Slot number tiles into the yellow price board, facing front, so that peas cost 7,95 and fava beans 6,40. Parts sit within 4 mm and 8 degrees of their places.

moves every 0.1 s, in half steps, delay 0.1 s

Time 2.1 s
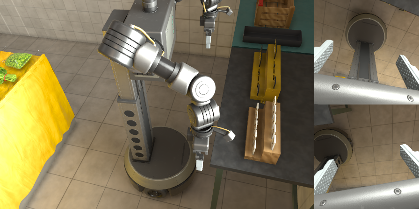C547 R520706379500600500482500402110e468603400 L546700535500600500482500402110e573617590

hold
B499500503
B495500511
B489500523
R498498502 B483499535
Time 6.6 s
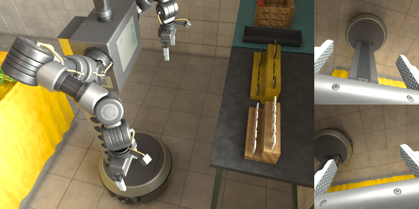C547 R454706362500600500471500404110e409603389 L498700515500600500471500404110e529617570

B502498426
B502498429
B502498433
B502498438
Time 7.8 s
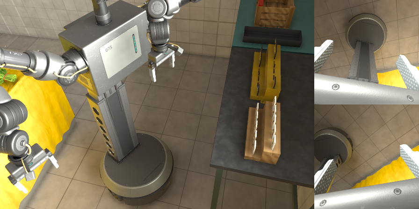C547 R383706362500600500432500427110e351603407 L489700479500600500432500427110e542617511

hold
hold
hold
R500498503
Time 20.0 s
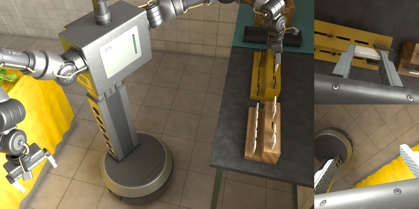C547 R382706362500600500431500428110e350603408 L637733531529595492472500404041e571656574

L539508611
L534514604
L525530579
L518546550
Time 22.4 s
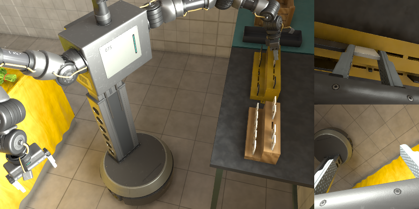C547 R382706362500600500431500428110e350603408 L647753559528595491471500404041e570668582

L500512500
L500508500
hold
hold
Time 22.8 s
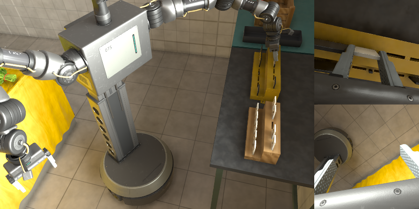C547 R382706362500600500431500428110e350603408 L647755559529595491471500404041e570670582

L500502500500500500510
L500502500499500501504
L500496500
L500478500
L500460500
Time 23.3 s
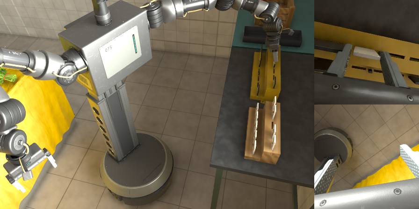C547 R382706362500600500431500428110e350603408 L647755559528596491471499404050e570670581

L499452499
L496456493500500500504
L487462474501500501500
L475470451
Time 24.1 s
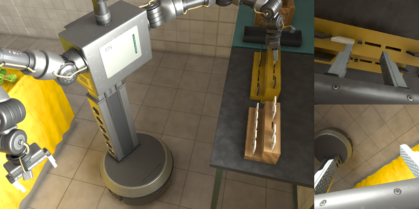C547 R382706362500600500431500428110e350603408 L640744546527596492471500404049e570664581

L445524393502500504500
L445524393500500506500
L445522393
L443522394500500506500
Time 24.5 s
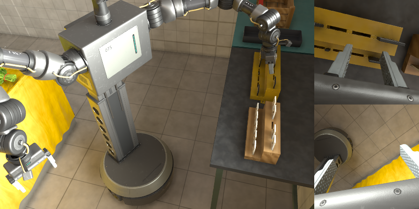C547 R382706362500600500431500428110e350603408 L629749525524597493471500404049e572664572

L443522394e508504428
L445524395502500504500e506504415
L445522393502500504500
L445522393
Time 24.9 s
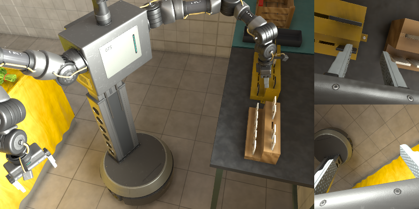C547 R382706362500600500431500428110e350603408 L619753505522597494471500404049e574665558

L446524394502500504500
L445524395500500506500
L448522398e485514408
L452524411500500503500e483510416
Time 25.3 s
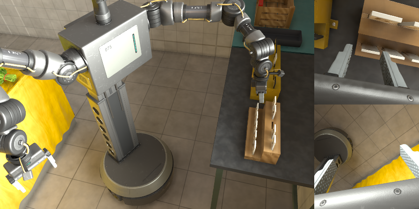C547 R382706362500600500431500428110e350603407 L608758484519598495471500404049e573669540

L466528434e484516435
L479530464
L493524487
L500510497499500501500
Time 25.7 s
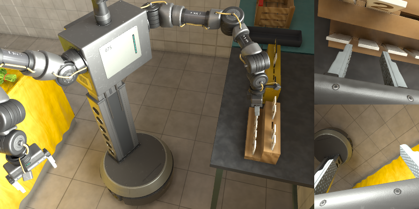C547 R382706362500600500431500428110e350603408 L600763471517598495471500404049e570672527

hold
hold
L500502500
L501516499
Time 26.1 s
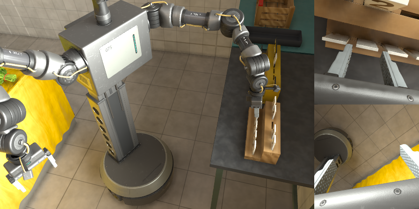C547 R382706362500600500431500428110e350603408 L601764470517598495471500404049e570673527

L504534498501500499500
L507540498
L507534498
L504522498
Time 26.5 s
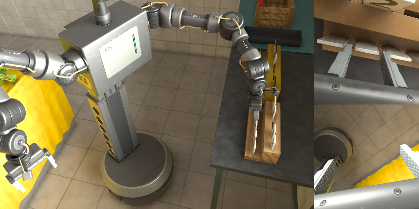C547 R382706362500600500431500428110e350603408 L601770470517598495471500404049e569676525

L500514500
hold
hold
hold
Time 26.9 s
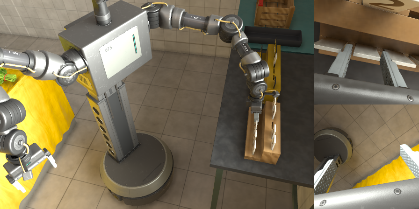C547 R382706362500600500431500428110e350603408 L602773470517598495471500404049e568679524

L500500500500500500485
hold
L500500500
hold
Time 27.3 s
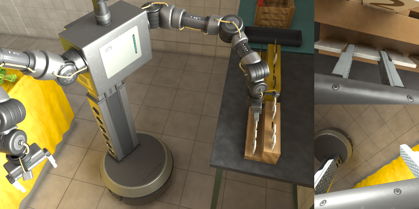C547 R382706362500600500431500428110e350603408 L602773470517598495471500404041e568679524

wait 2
L500480500500500500490
L500458500
L493436502
L486430506
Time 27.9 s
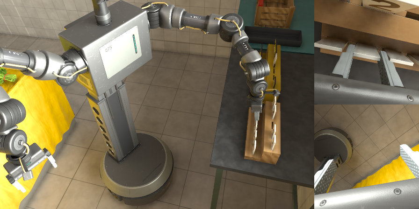C547 R382706362500600500431500428110e350603408 L602768470517598495471500404041e569675526

L483416512e508442527
L488410522e508438535
L507426545e510448551
L529454571
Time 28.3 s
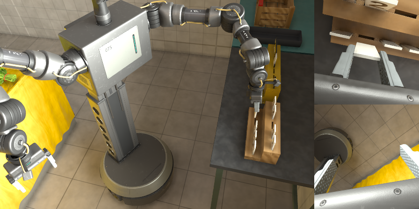C547 R382706362500600500431500428110e350603408 L599754472518598495471500404041e570666530

L551480592
L564490604
L568494608
L567494607e504492578
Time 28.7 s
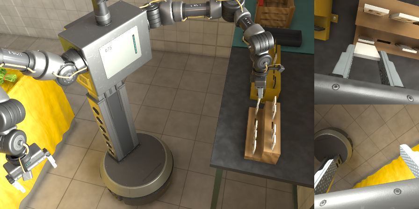C547 R382706362500600500431500428110e350603408 L607748487517598495471500404041e573663544

L565492606
L565492606
L567492607500500500500
L567494607
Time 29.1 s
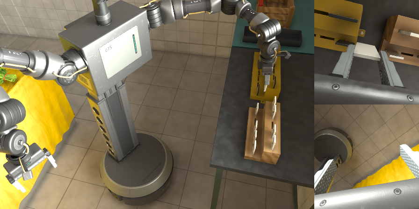C547 R382706362500600500431500428110e350603408 L620746508517598495471500404041e573662558

L567494607
L565494606
L561494602e498498517
L556496592
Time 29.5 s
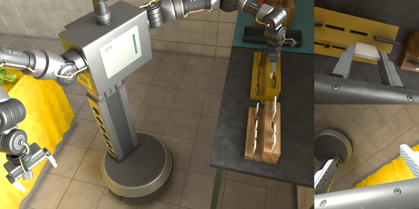C547 R382706362500600500431500428110e350603408 L633745529517598495471500404041e573663566

L540508565
L524522539
L510522515
hold
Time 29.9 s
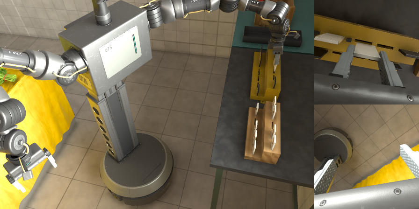C547 R382706362500600500431500428110e350603408 L641746543517598495471500404041e573664566

hold
hold
hold
hold
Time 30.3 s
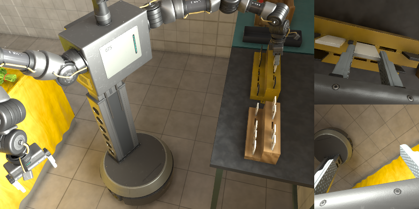C547 R382706362500600500431500428110e350603408 L642748543517598495471500404041e573665566

L499502501
L499504501
L497508500
L497510500
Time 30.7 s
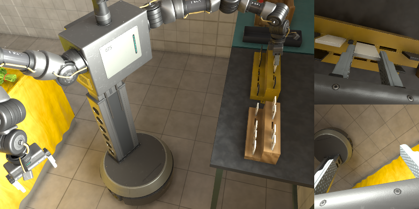C547 R382706362500600500431500428110e350603408 L642748543517598495471500404041e573665566

L500512500
L500512500
L500512500
L500512500
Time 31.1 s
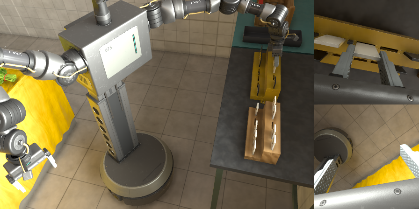C547 R382706362500600500431500428110e350603408 L642750543517598495471500404041e573667566

L500512500
L500512500
L500512500
L500512500
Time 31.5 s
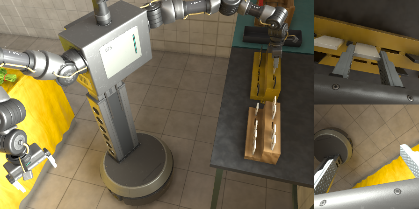C547 R382706362500600500431500428110e350603408 L642753543517598495471500404041e573668566

L500512500
L500508500
hold
hold
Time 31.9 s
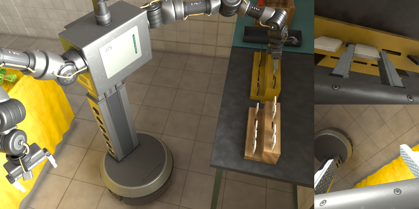C547 R382706362500600500431500428110e350603408 L642755543517598495471500404041e573669566

hold
L500502500499502501510
L500502500499502501504
L500492500500500500500
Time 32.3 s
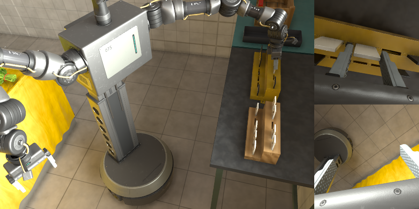C547 R382706362500600500431500428110e350603408 L642755543517598495471500404051e573670566

L500472500
L499456499
L497452497
L494456486500500500504
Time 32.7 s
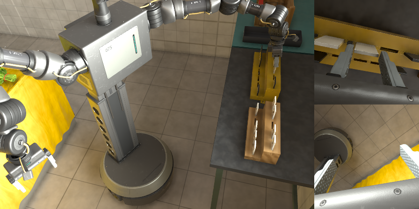C547 R382706362500600500431500428110e350603408 L642750543517598495471500404045e573667566

L489458465499500499500
L480468437
L472484410498500496500e500480486
L464498392500500494500
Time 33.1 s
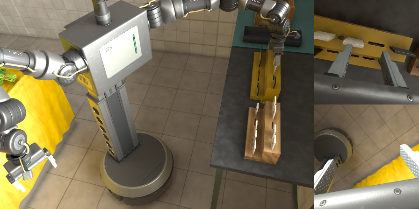C547 R382706362500600500431500428110e350603408 L639743535518598494471500404049e573663566

L461504384498500493500
L461506384497500494500
L463506385497500494500
L461506384497502494500
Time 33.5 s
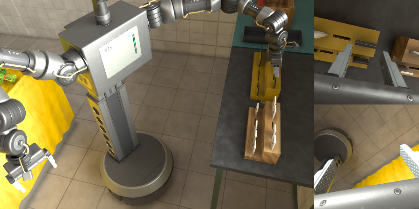C547 R382706362500600500431500428110e350603408 L632743513522597493471500404049e573662560

L461506384497502494500
L463506385497500494500e495498424
L463506391497500494500
L469512408498500496500
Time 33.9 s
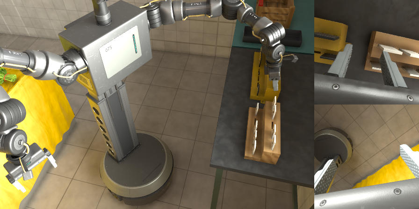C547 R382706362500600500431500428110e350603408 L624744491526596492471500404049e573662547

L480522440
L491528472
L498518493499500499500
hold
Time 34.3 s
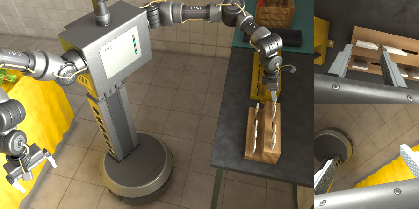C547 R382706362500600500431500428110e350603408 L621748480527596491471500404049e572664536

hold
L499498499
hold
hold
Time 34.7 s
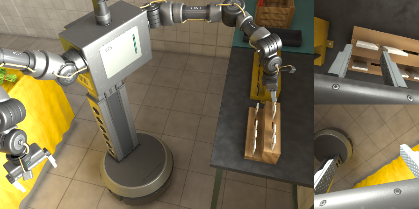C547 R382706362500600500431500428110e350603408 L621749480528596491471499404049e572665537

hold
L506516500
L508532497501500499500
L510540495
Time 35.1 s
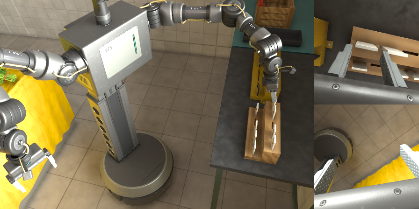C547 R382706362500600500431500428110e350603408 L621750480528596491471499404049e572666536

L510534495
L508522497
L504514498
hold
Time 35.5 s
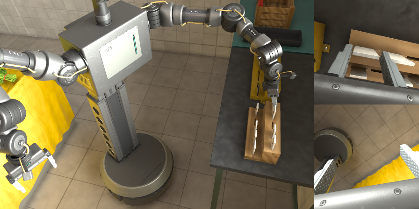C547 R382706362500600500431500428110e350603408 L623756479528596492471500404049e571670533

hold
hold
L500500500500500500485
hold
hold
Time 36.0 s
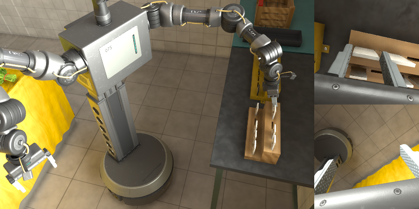C547 R382706362500600500431500428110e350603408 L623757479529595491471500404049e571671533

hold
hold
hold
hold
L500500500500500500490
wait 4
L500482500
L500464500
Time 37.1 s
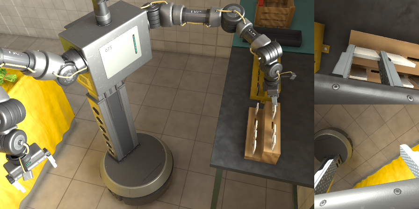C547 R382706362500600500431500428110e350603408 L623757479528595491471500404041e571671533

L501454501
L500458506
L505452524
L513444545
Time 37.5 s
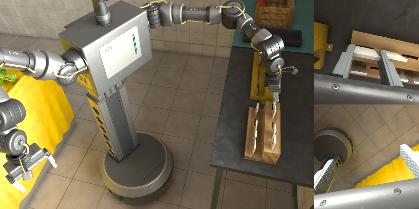C547 R382706362500600500431500428110e350603408 L623749479529595491471500404041e571667534

L522448573e508462565
L527460594e507468580
L531466607
L531468609500498503500
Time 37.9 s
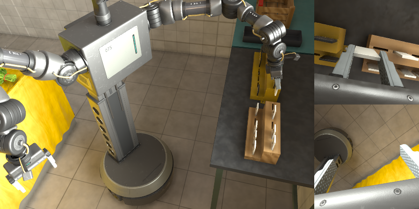C547 R382706362500600500431500428110e350603408 L627739494529595491471500404041e573660545

L531470607
L530470605
L530476605
L528486601
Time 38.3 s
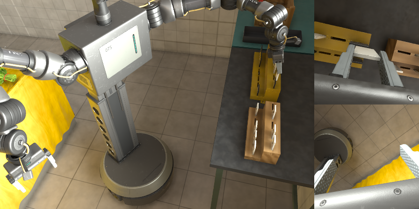C547 R382706362500600500431500428110e350603408 L633733514527596491471500404041e573658561

L524510580e493504548
L516534556e495512534
L509552531
L506560514
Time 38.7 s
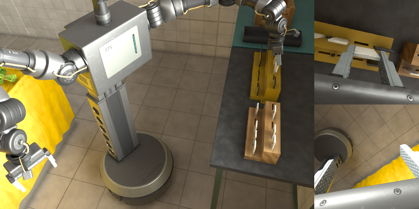C547 R382706362500600500431500428110e350603408 L638736529527596491471500404041e572658571

L503558503
L500550500
L497530500
hold
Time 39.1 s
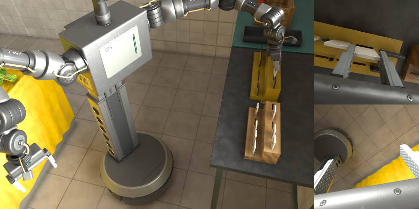C547 R382706362500600500431500428110e350603408 L638747530527596492471500404041e572664571

hold
L500498500
hold
hold
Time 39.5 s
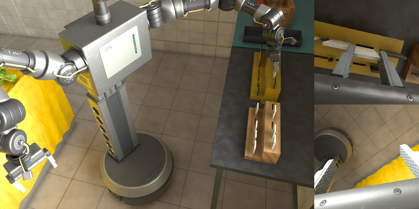C547 R382706362500600500431500428110e350603408 L638748530528596492471500404041e572665572

L500502500
L501504499
L503508497
L501510499
L501512501
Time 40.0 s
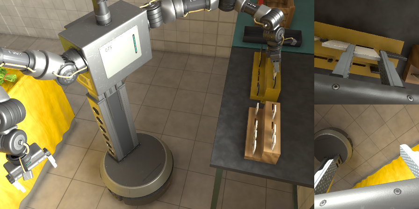C547 R382706362500600500431500428110e350603408 L638748529527596492471500404041e572665571

L501512501
L500512500
L500512500
L500512500
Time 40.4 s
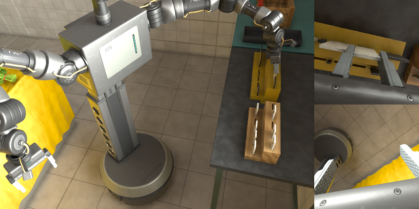C547 R382706362500600500431500428110e350603408 L638751529527596492471500404041e572667570

L500512500
L500512500
L500514500
L500512500
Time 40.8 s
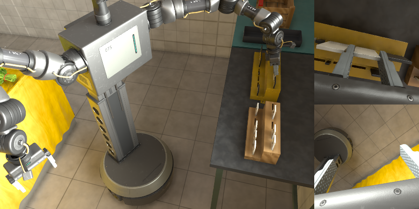C547 R382706362500600500431500428110e350603408 L638753529527596492471500404041e573668570

L500508500
hold
hold
hold
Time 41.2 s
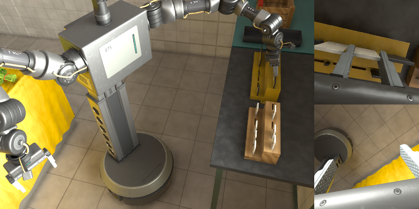C547 R382706362500600500431500428110e350603408 L638755529528596492471500404041e573669570

L500502500500500500510
L500502500500500500504
L500492500
L500474500
L501456499
L500452497
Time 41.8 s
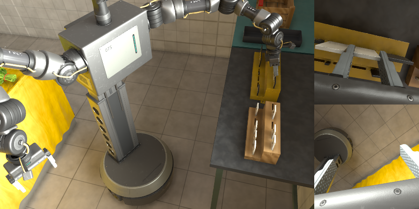C547 R382706362500600500431500428110e350603408 L638752529528596492471500404043e572667571

L493456487499500499504e497470503
L482462467e498474496
L467476439500500497500e502482480
L456496412e503494467
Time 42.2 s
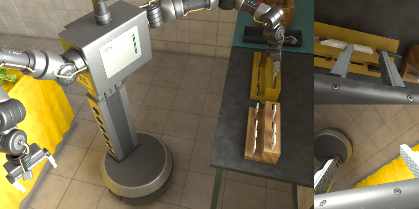C547 R382706362500600500431500428110e350603408 L637745527528596491471499404045e572663571

L448514398500500497500e506500453
L445520390
L444520390500500497500
L443520391500500497500
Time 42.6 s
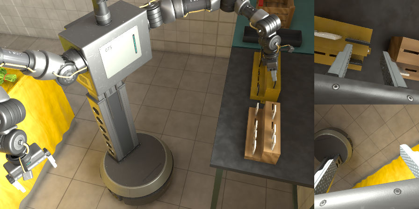C547 R382706362500600500431500428110e350603408 L628745509530595491471500404049e573662562

L443522391498500496500
L443522391
L445520393497500497500e493510411
L445520393e487508408
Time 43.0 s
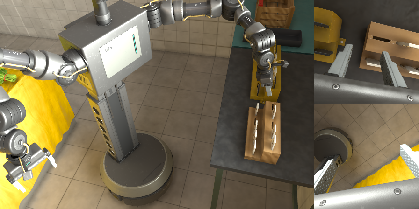C547 R382706362500600500431500428110e350603408 L617750487532594491472500404049e573665547

L443520391498500496500e482508406
L443520391
L443520391498502496500
L445520393
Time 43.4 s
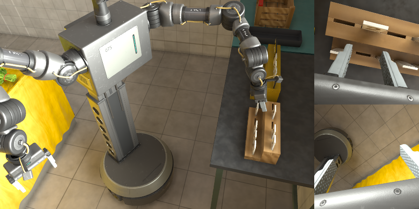C547 R382706362500600500431500428110e350603408 L606754467534593490472500404049e570667529

L445520393500500497500
L445520390498500496500
L445522393
L448520398
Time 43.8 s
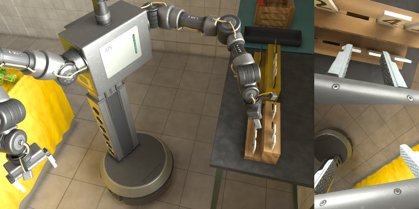C547 R382706362500600500431500428110e350603408 L595758445536593490471500404049e562672509

L454522415499500499500
L470530441
L484532471499500499500
hold
